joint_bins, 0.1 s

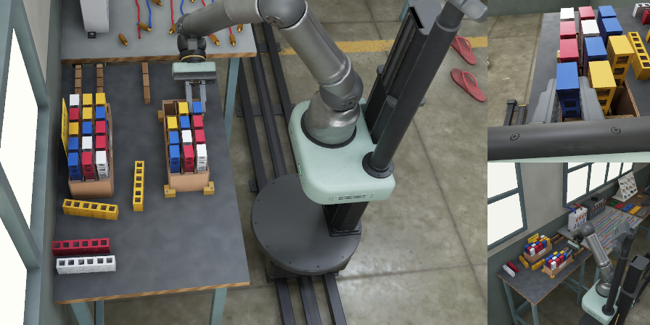R joints -13 30 -46 120 66 100 23, 432 24 936, 1 91 -42, 100 0 2, 22. Torso joints 410. Base. Camera 562 994 2093, -16 -56 -81, -98 15 9

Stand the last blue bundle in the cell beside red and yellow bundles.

128 128 128 128 128 128 128 86 128 128 128 128
